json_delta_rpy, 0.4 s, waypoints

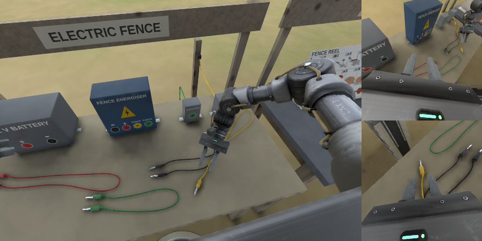R 381 -186 57, -61 52 -60, 65 76 0, 30. L 459 373 296, 50 -65 -58, -79 -61 0, 30. Base. Camera 125 -18 680, 62 -16 -77, -25 -97 0

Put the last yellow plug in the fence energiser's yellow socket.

{"right": {"position": {"x": -42.5, "y": 35.3, "z": -42.2}, "rotation": {"roll": -0.6, "pitch": 0.1, "yaw": 1.3}}, "left": {"position": {"x": -0.4, "y": -0.2, "z": 0.3}}}
